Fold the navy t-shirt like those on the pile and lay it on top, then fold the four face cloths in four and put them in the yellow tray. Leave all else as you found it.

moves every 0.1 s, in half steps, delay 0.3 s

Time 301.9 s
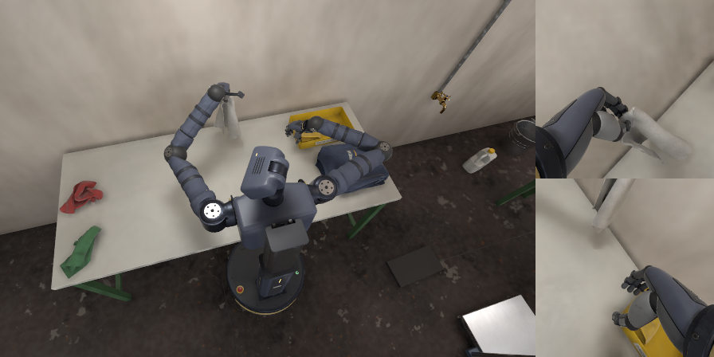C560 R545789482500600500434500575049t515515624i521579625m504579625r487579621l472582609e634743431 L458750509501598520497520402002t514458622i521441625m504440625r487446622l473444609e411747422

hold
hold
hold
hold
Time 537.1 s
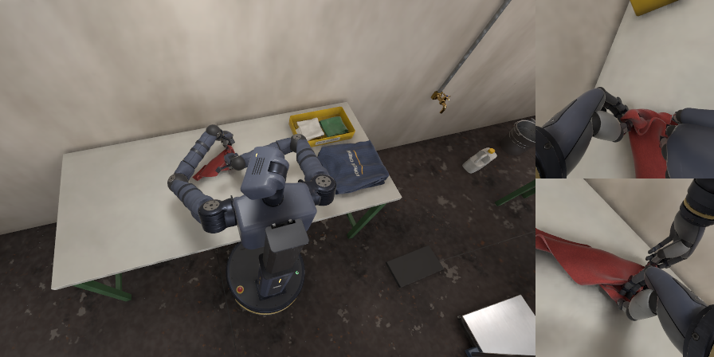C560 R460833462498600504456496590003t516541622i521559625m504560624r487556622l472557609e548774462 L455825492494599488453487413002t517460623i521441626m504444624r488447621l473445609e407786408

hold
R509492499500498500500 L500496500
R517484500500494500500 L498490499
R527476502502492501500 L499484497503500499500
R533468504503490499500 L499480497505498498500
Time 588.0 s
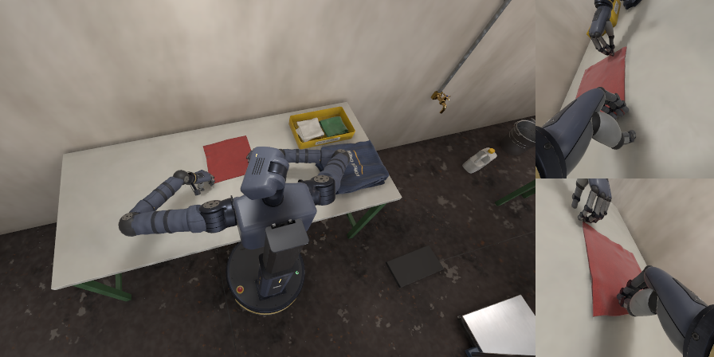C560 R490834470477595520408472526000t514546623i522552626m504551625r487551621l473553609e603786449 L430834431500600501424500434036t515479625i521427625m504428625r488427622l472425609e376764349

hold
R499492504498506499500 L500490506500498500500m500499500r500499500
R495486507497510497500t502508497i499493497m500498499r500501500l500501500 L499478515500496500500t500501500i500499500l500499500
R491480512495514496500t501497500i500504500m500505500r500506500l500505500 L498470527500492500500
R490476515495518496500t501493501r500505500 L497468535500488500500t500502500i500499500m500498500r500498500l500498500
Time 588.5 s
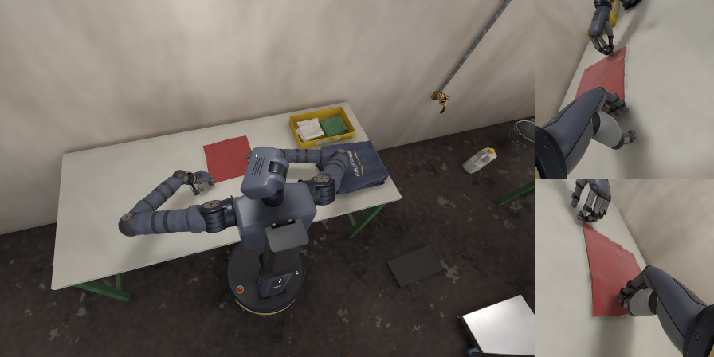C560 R490834470477595520408472526000t514546623i522552626m504551625r487551621l473553609e603786449 L430835430500600500424500435036t515479625i521427625m504428625r488427622l472425609e376763349

R490478520495522496500t501485502i500511501m500511501r500511500l500508500 L498472544502480501500i500499500
R488480521493524495500t501492502i500504500m500504501r500504500l500504500 L501476549502472501500t500502500i500498500r500498500l500498500
R488484521491524495500t500488500i499510499m500510500r500509500l500507500 L505482553501468498500i500499500
R487486523493522495500t500498500i499502499m500502500r500502500l500504500 L505484555503468499500t500502500i500498500m500499500r500499500e504508540
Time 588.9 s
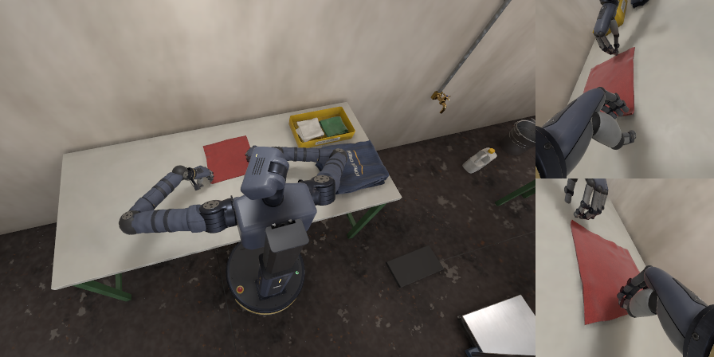C560 R489830472481596519410476537000t514543623i522554626m504554625r487555621l473557609e600787451 L430829436500600500428500430038t515480625i521426625m504427626r488426622l472424609e376764351

R487488523493522495500t500490500i499510500m500510500r500510500l500508500 L505488555502468501500i500499500r500499500
R490492522493524495500t500497500i500503500m500503500r500503500l500505500 L508490552502468501500i500498500m500498500r500498500l500498500
R488494519493522495500t500491500i500509500m500509500r500509500l500510500 L509494548503468499500i500499500
R488496519493522495500t500498500i500501500m500502500r500502500l500504500 L506498545503468499500t500502500i500499500m500498500
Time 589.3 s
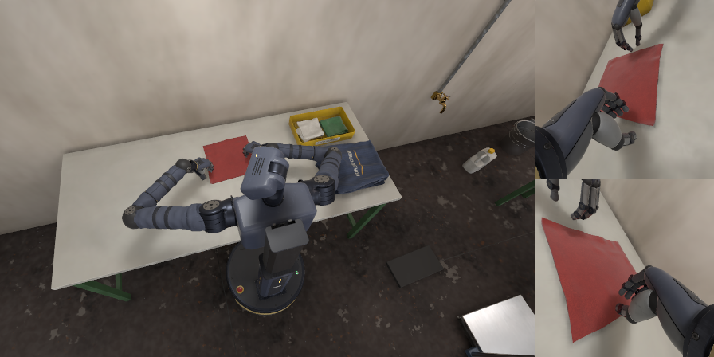C560 R486826477488598516418481553018t515530624i521563625m504563625r487564621l473564609e593787454 L430824447500600501446501416041t515482624i521425625m504425626r488424622l472422609e377766359

R487498518493522497500t500493500i500507500m500507500r500507500l500508500 L505500543502468501500i500499500r500499500
R487498518494520498500t500497500i500502500m500502500r500502500l500502500 L508500541502468501500i500498500m500498500r500498500l500498500
R487496517494520500500t500494500i500506500m500506500r500506500l500506500e469496509 L509502540503468499500
R487498517492520499500t500498500i500502500m500502500r500502500l500502500 L507502537503468499500t501502500
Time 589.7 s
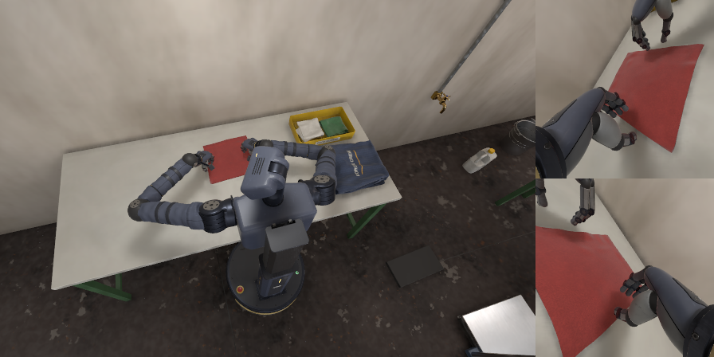C560 R484825481494599512428487568032t515524625i521570626m504571625r487571622l473573609e585788456 L432823458501600502468502405044t515483624i521423625m504423626r488423622l472421609e378770368

R490500515494520498500t500495500i500505500m500505500r500505500l500505500 L507504533502472501500
R489498513494518498500t500497500i500503500m500502500r500502500l500502500 L506504528502474501500i500499500m500499500r500499500
R492498510496514499500t500496500i500504500m500503500r500504500l500503500 L505504521502480501500
R495500507498508499500m500502500r500502500 L503502514502486501500
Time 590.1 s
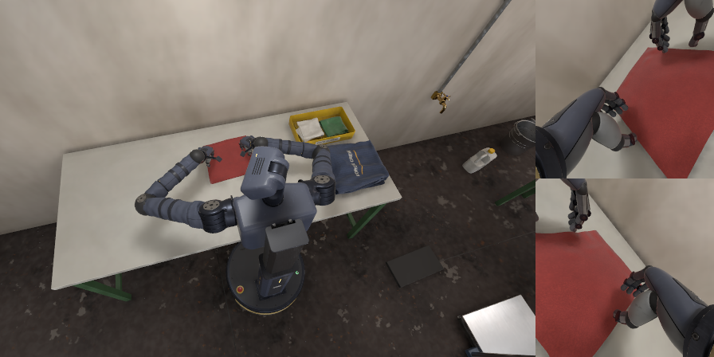C560 R481824485496600507439492579042t515519625i521575626m504576625r487576622l473578610e579788458 L433823467501600503492503400048t515484624i521422625m504421626r488421622l472419609e382775377

R497500503498504499500 L502502507
L502500501500498500500
hold
L500500500
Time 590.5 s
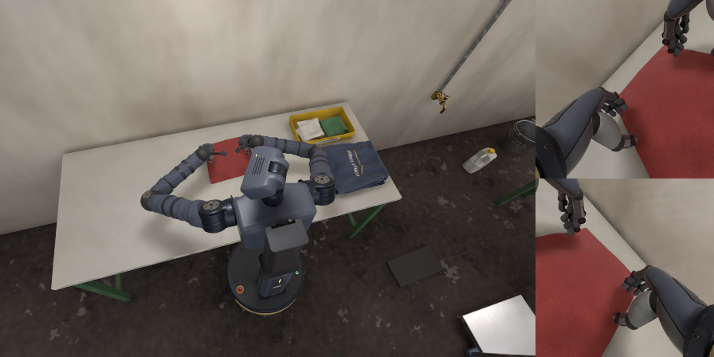C560 R479824487498600504448496585049t515515625i521579626m504579625r487579622l472581610e574788458 L434824472500600504508505400050t515486624i521421625m504420626r488420622l472419609e385778382

hold
R502504501 L502504501
R504510501502498501500 L503510499500498500500
R505516504 L504516500
R503520503500498500500 L504520500499498502500
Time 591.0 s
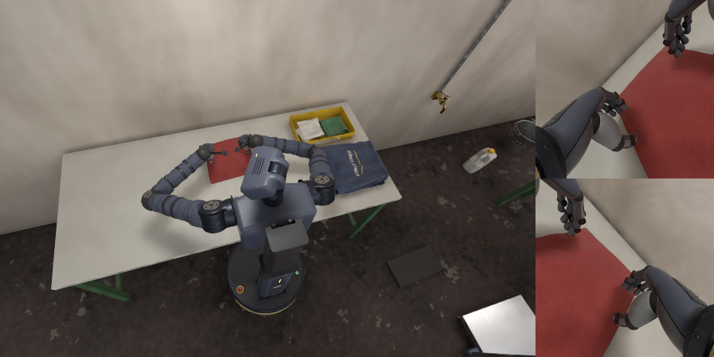C560 R479824487498600503448496586050t515515625i521579626m504579625r487580622l472581610e573788458 L434824473500600504509505400050t515486624i521421625m504420626r488420622l472419609e385779383

R501526503500498500500 L504524501
R502528501 L502528501500498500500e504506501
R502526501 L500526500
R500522500 L500522500
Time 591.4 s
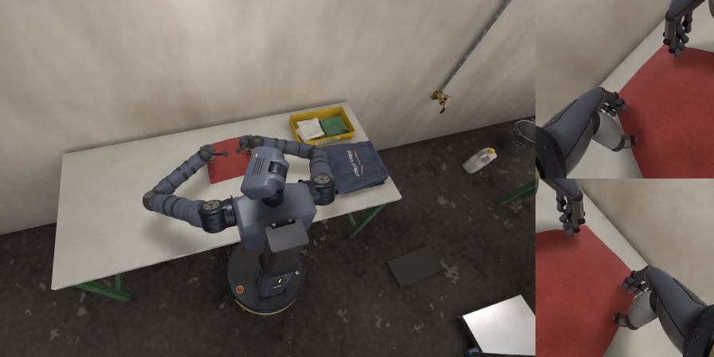C560 R480828488498600504447496585050t515515625i521579626m504579625r487580622l472581610e574789457 L435828473499600504510504401050t515486624i521421625m504420626r488420622l472419609e386780383

R498516499 L501518498
R500512500 L501512498
L500506500
L500502500
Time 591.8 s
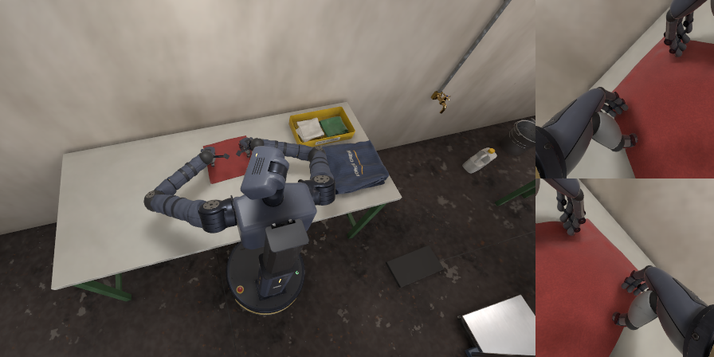C560 R480833488498600504447496585050t515515625i521579626m504579625r487580622l472581610e575792456 L435833473499600504511504401050t515486624i521421625m504420626r488420622l472419609e387782383

hold
hold
R500502500 L500502500
R500504500 L500504500
R500506500500498500500 L500506500
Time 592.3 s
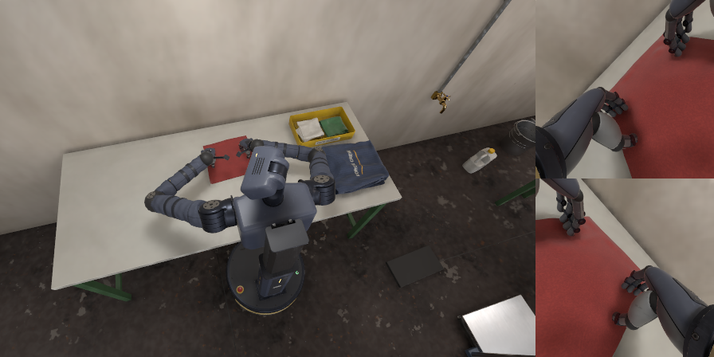C560 R480835488498600504447495585050t515515625i521579626m504579625r487580622l472581610e575792456 L435835473499600504511504401050t515486624i521421625m504420626r488420622l472419609e387783383

R500506500 L500508500
R500506500 L500510500
L500510500
R500506500
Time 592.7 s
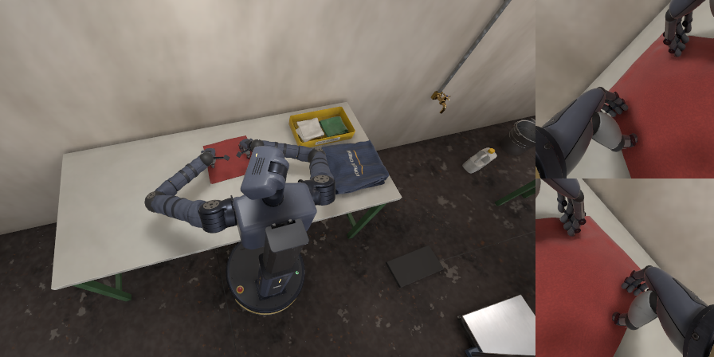C560 R480836488498600504446495584050t515514625i521579626m504579625r487580622l472581610e575793455 L435836473499600504511504401050t515486624i521421625m504420626r488420622l472419609e387783383

R500508500
Rt501499500
R500508500
Rt501504500i500498500m500499500r500494500l500494500 Lt500497500i500501500m501501500r500506500l500505500
Rt501511499i500494499m500497499 Lt501490499i500505500m501503499
Rt502517498i500491499m500495499 Lt501483498i500508499m500505499
R499508502t502518497i500491499m500495499r500497500l500498500 Lt502482497i500509499m500506499r500503500l501503500
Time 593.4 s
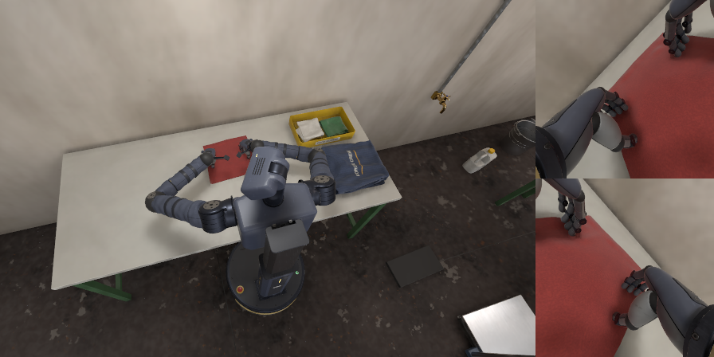C560 R480836488498600504446495584050t514515624i521579626m504579625r487580622l472581610e575793455 L435836473499600504511504401050t515486624i521421625m504420626r488420622l472419609e387783383

Rt501514497i500492499m500494499r500496500l500497500 Lt501485498i500508499m500506500r500504500l501504500
R499506502t500506499m500495500r500495500l500495500 Li500507499m500506499r500505500l500505500
R500506500t500500501i500497500m500496500r500495500l500494500 L498506499t500499501i500504500m500504500r500505500l500505500
R501508498t499496502i500500501r500496500 L499508497t500503501m500503500r500505500l500505500
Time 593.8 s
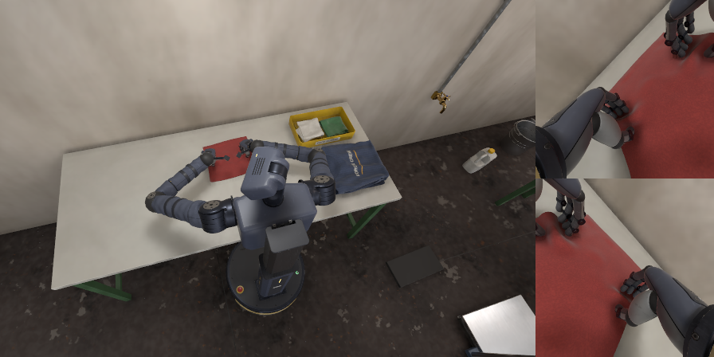C560 R480836488498600504446495584027t516531622i521570625m504574624r487573622l472575610e575793455 L435836473499600504511504401028t516470622i521429625m504426625r488427622l472425609e387783383

Rt499495502m500498501r500496500l500496500 Lt500504502m500502501r500505500l500505500
Rt499494502r500497500 L500510500t499506502i500500501l500504500
R500510500r500497500l500497500 Lr500503500
Rm500498500r500497500 Lm500501500r500502500l500502500
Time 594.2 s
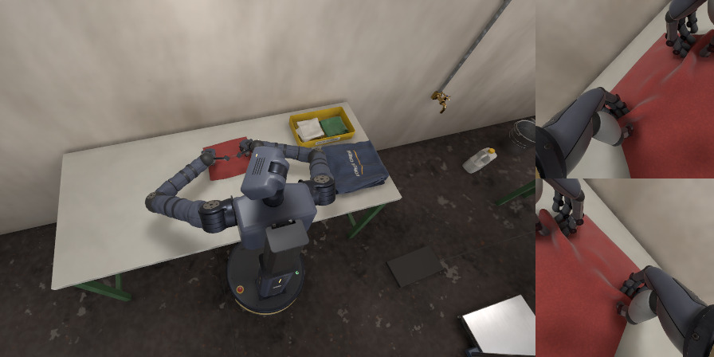C560 R480837488497600505446495584019t516535622i521567625m504570624r487567622l472569610e575793455 L435837473499600505511505401019t516466622i521433624m504431624r488433622l473431609e387783383

Rt500495501m500499500r500499500 Lr500501500l500501500
Rt500493501i500502500m500501500r500503500l500503500 Lt499508501i500498500m500499500r500497500l500497500
Rt499490501i500503500m500502500r500507500l500507500 L499512497t499510501i500496500m500497500r500493500l500493500
Rt499490502i500504501m500503501r500507500l500507500 Lt499510502i500495501m500497501r500492500l500492500
Rt499489502i500504501m500503501r500505500 Lt500510502i500495501m500497501l500495500
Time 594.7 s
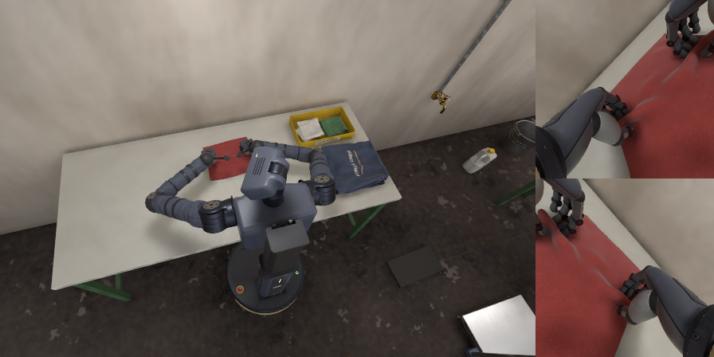C560 R480836489497600505446495584020t516533623i521567625m504568625r487564622l472566610e575793455 L435836473499600505511505401019t516467623i521434625m504432625r488437622l472435609e388783383

Rt500489502 Lt500511502m500497501
R502510501t500498501i500499500m500499500r500494500l500494500 Lt500502501i500501500m500500501r500507500l500507500
Rt501504500i500496499m500497499 L498512499t500496500i500505499m500502500
Rt501511498i500493498m500496499 Lt501491498i500507498m500503499
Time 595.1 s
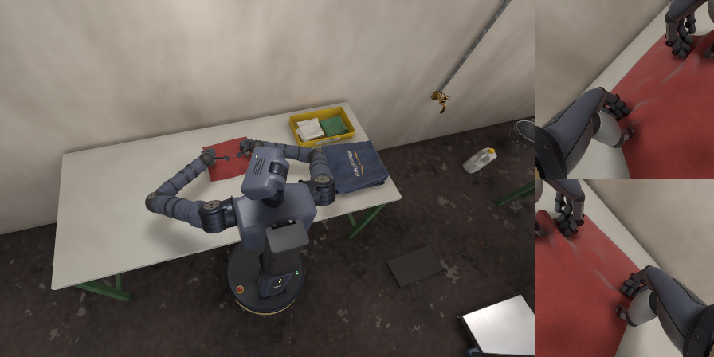C560 R480836488497600505446495584027t515528623i521570626m504571625r487571622l472573610e575793455 L435836473499600505511505401027t515471623i521430626m504430625r488429622l472427609e388783383

Rt501513497i500492498m500496499 L498510499t501489497i500508498m500504498
Rt501512497i500494499m500496499r500499500 Lt501488497i500507499m500504499
R500508500t501508498i500495499r500498500l500498499 L500510500t501492498i500505499
Rm500497500r500498500 Lt501494499i500504499m500502500r500501500l500502500
